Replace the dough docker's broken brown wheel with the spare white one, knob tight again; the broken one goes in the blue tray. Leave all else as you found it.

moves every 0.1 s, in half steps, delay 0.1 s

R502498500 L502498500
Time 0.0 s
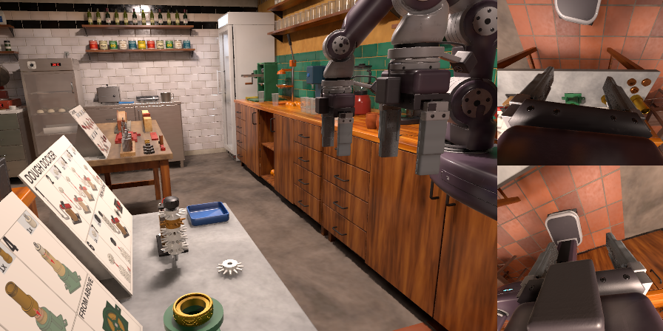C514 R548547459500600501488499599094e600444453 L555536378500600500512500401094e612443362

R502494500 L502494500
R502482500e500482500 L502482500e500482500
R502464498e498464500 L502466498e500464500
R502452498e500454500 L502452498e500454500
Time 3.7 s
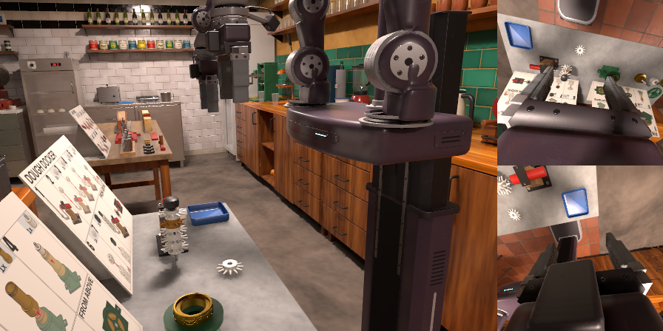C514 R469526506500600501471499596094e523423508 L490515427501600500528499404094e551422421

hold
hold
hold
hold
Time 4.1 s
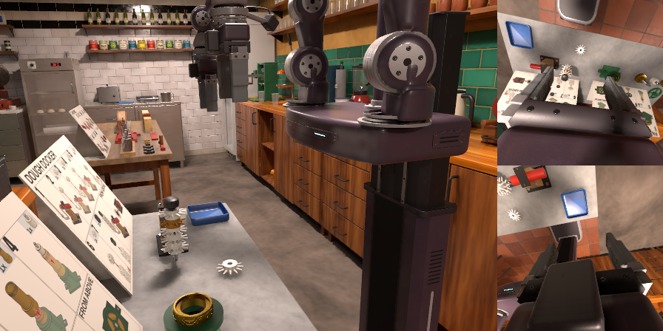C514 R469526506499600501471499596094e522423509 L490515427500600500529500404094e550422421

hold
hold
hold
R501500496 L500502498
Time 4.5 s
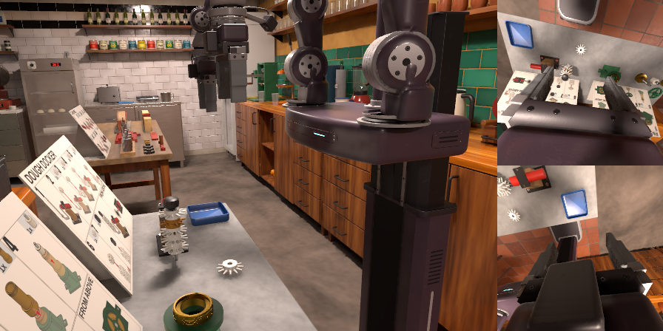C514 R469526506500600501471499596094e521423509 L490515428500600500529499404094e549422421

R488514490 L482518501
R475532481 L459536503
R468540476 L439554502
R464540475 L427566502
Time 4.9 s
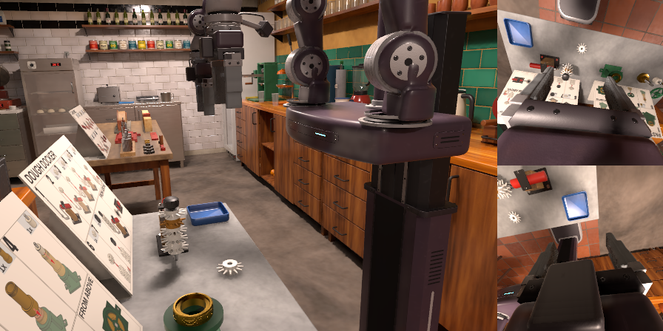C514 R467529504500600501471499596094e517424508 L486519428500600500529499404094e544424422

R471532479 L424572503
R481526482 L426574504
R488518488498500502500 L433574503
R493510493 L438574504
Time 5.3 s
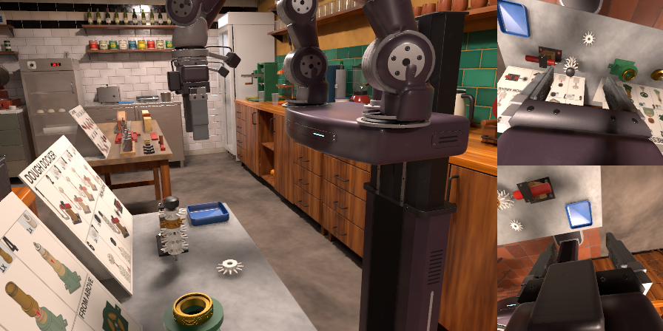C514 R460537499500600501471499596094e507429505 L470534429502600500528499404094e524433424

R497504495 L447570503
R500500498 L457564501
L471554501
L482544501
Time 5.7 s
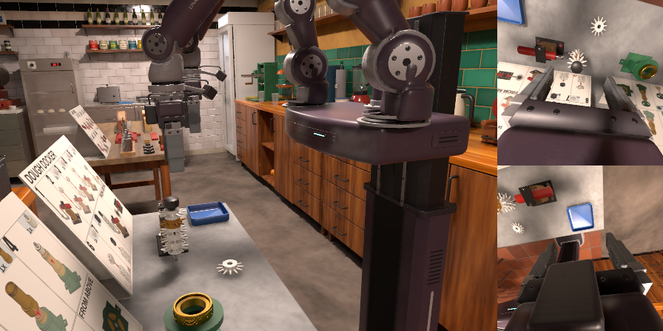C514 R458539498500600500471500596094e505430505 L458549429501600500528499404094e510445425

L492530501
L498520500
hold
L502502498
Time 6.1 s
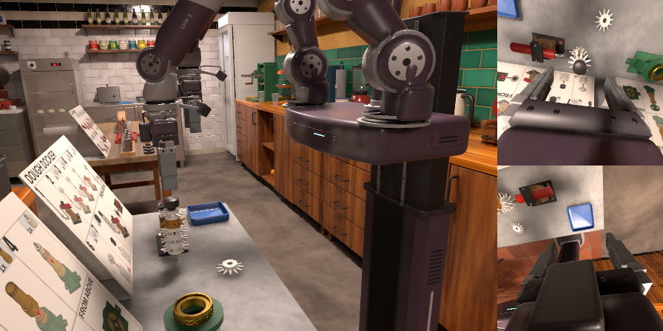C514 R458539498500600500471500596094e505430505 L455556430501600500528499404094e505450425

L502500498
hold
hold
hold
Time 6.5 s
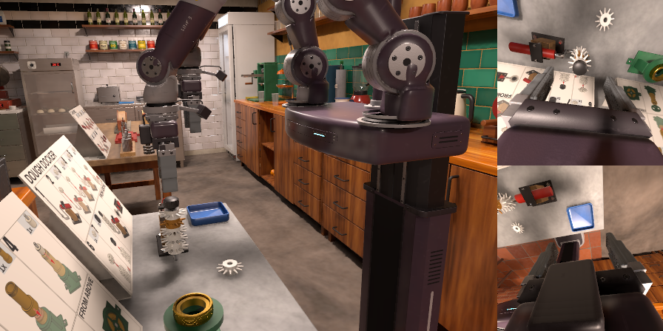C514 R458539498500600500471500596094e505430505 L455557430500600500528500404094e505451425

hold
hold
R504496499 L504496499
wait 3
L504520501500500502460
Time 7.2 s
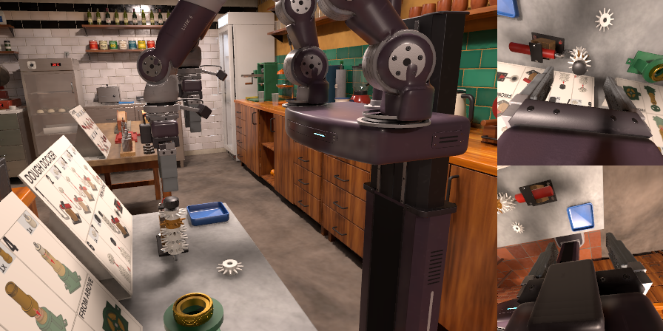C514 R458539498500600500471500596094e505429505 L455557430500600500528500404094e505450425

L506542503500500502460
L506548501500500500462
L504542501
L502532498
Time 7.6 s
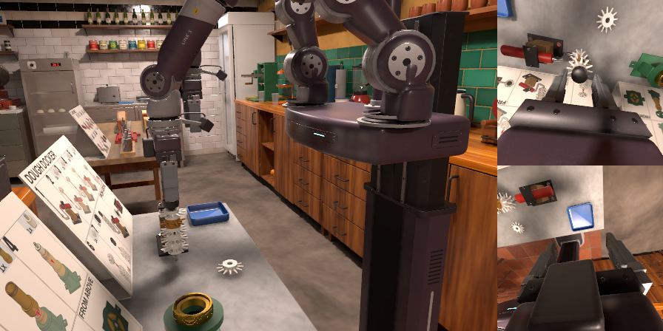C514 R458539498500600500471500596094e505429505 L456565430500600500528499404047e503454426

L502520500
L502508498
hold
hold
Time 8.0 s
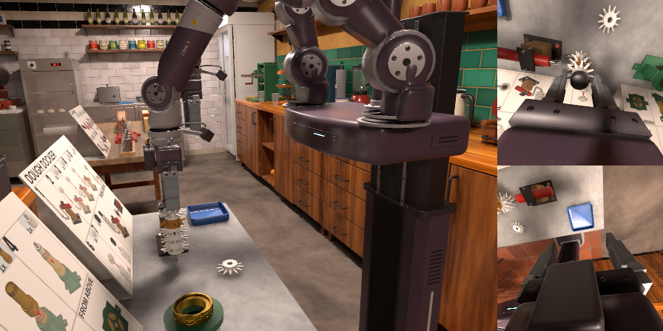C514 R458539498500600500471500596094e505429505 L456569430500600500528500404047e501458426

L502498500
L502500500500500500471
hold
hold
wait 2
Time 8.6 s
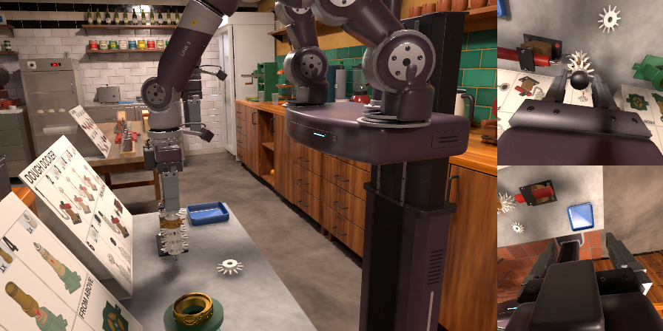C514 R458539498500600500471500596094e505429505 L456569430500600500528500404041e501458426

hold
L504498499500494500500
L502498498500460500500
L502498498500422500500
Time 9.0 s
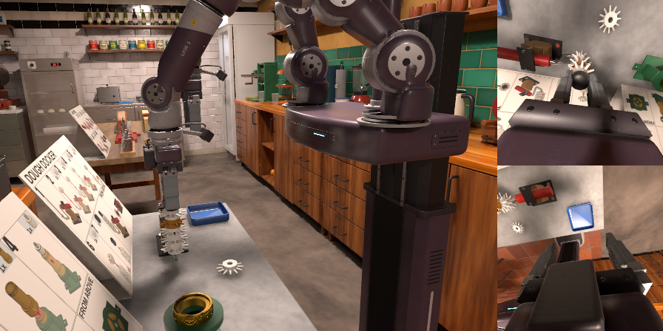C514 R458539498500600500471500596094e505429505 L456569430500600500530500405031e501458426

R504498499 L504496499500402500500
L504496499500402500500
L505496497500402500500
L505496497500402500500
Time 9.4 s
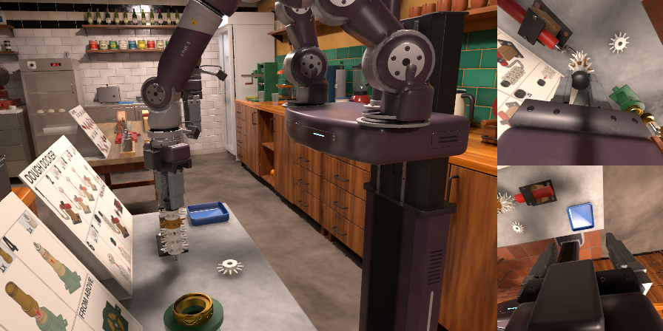C514 R458539498500600500471500596094e505429505 L456569430500600500581500441031e501458426

L505496497500402500500
L505496497500402500500
L505496497500402500500
L505496497500402500500
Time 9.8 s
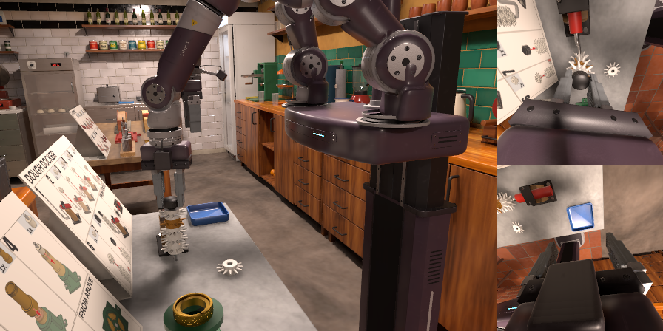C514 R458539498500600500471500596094e505429505 L456569430500600500600500510031e501458426

L505496497500402500500
L505496497500402500500
L505496497500404500500
L507496497500410500500
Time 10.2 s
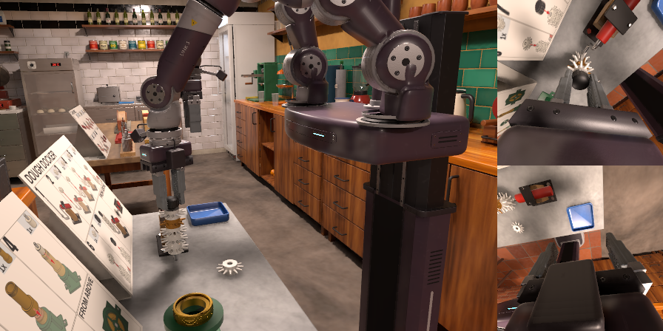C514 R458539498500600500471500596094e505429505 L456569430500600500568500573031e501458426

L507496497500442500500
L507496497500478500500
hold
hold
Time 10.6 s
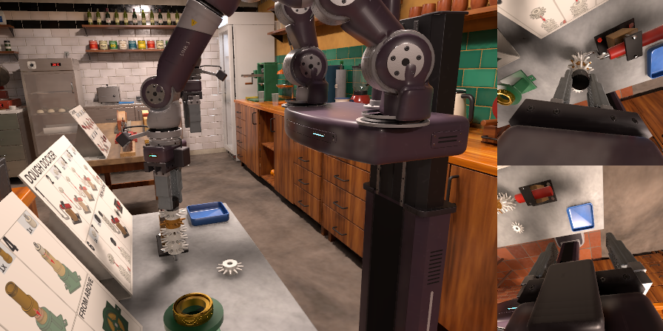C514 R458539498500600500471500596094e505429505 L456569430500600500530500595031e501458426

L504498499500500500500
hold
hold
hold
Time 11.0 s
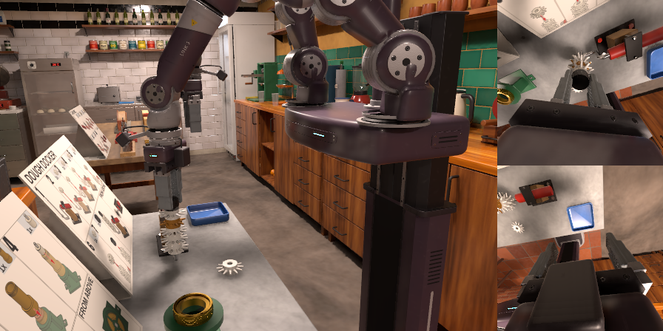C514 R459539498500600500471500596094e505429505 L456569430500600500530500596031e501458426

L502498498500500500500
hold
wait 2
L502498498500500500513
hold
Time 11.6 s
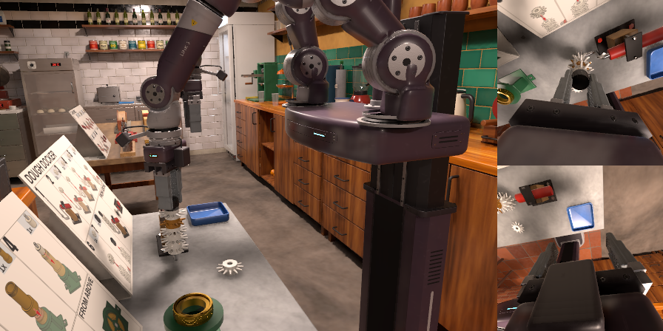C514 R459539498500600500471500596094e505429505 L456569430500600500529500596044e501458426

hold
L504498501500532500500
L504498499500576500500
L504496499500602500500
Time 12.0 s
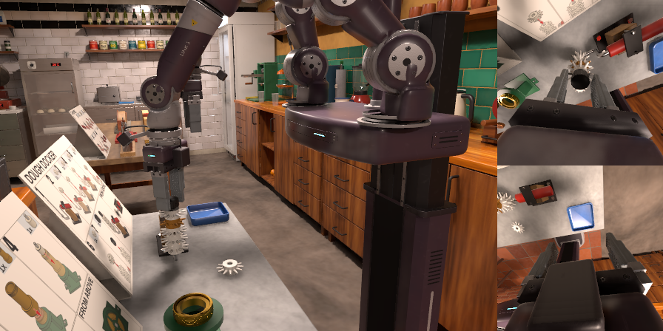C514 R459539498500600500471500596094e505429505 L456569430501600500545500589044e501458426

L504496499500608502500
L504498501500610502500
L502500500500612500500
L502500498500610500500
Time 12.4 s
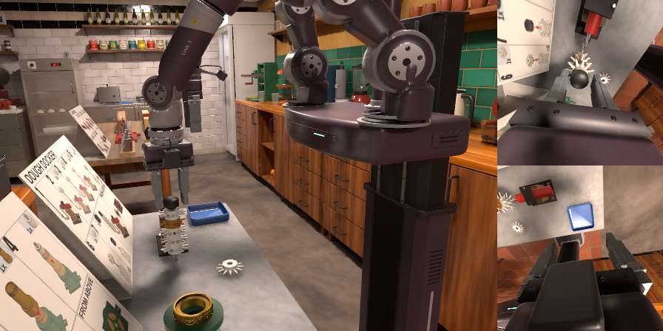C514 R459539498500600500471500596094e505429505 L456569430500600499598500519044e501458426

L502498498500610500500
L502498498500610500500
L502498500500610500500
L502498500500610500500
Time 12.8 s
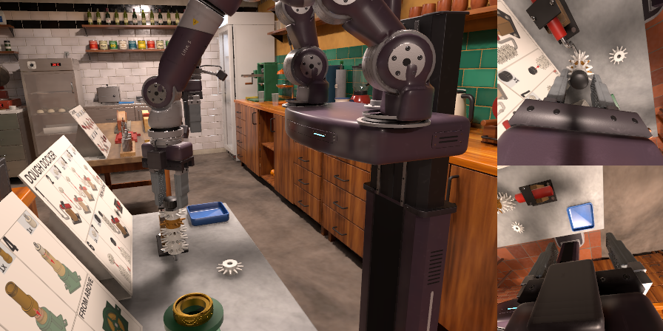C514 R459539498500600500471500596094e505429505 L456569430500600500587500451044e501458426

L502498500500610500500
L502498498500610500500
L502498498500610500500
L502498498500610500500
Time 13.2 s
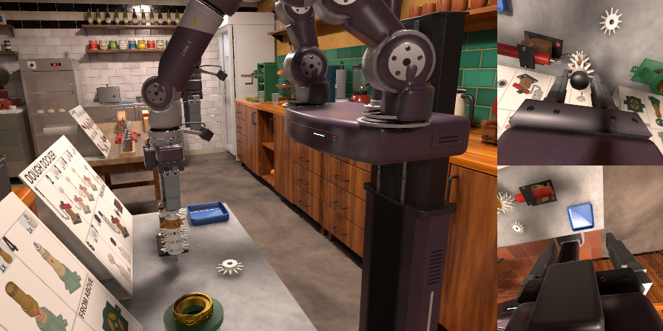C514 R459539498500600500471500596094e505429505 L456569430500600500524500403044e501458426

L502498500500612502500
L502498500500612502500
L502498500500610500500
L502498498498610500500
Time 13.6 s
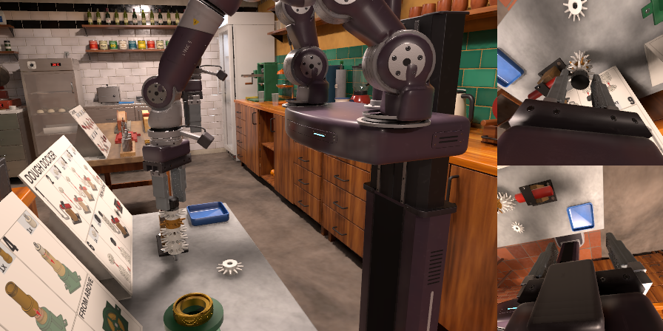C514 R459539498500600500471500596094e505429505 L456569430500600501437500423044e501458425

L502500498498610502500
L504500501500610502500
L504498501500610500500
L502498498500610500500
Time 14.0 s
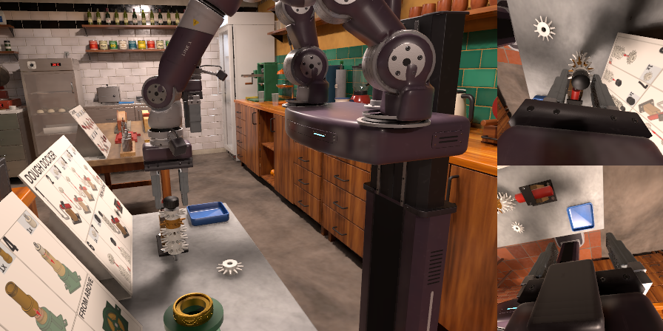C514 R459539498500600500471500596094e505429505 L456569430500600500401500483044e501458426

L502498498500610500500
L502498498500610500500
L502498500500610502500
L502498500500612502500
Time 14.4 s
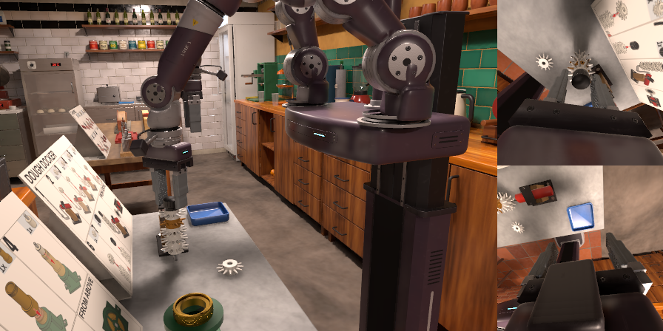C514 R459539498500600500471500596094e505429505 L456569430501600500420500560044e501458425

L502498498500610500500
L502498498500582500500
L502498498500538502500
L502498500
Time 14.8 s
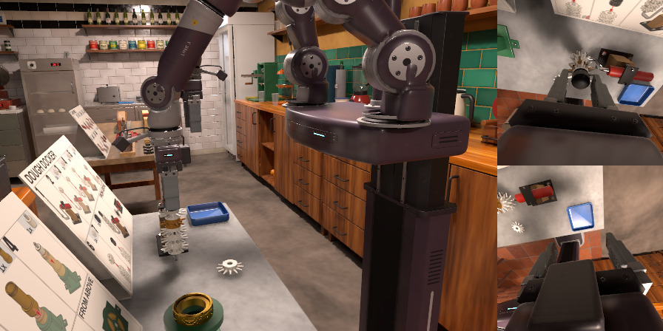C514 R459539498500600500471500596094e505429505 L456569430500600500476500597044e501458425

L502498500500500500500
hold
L502498498500500500474
hold
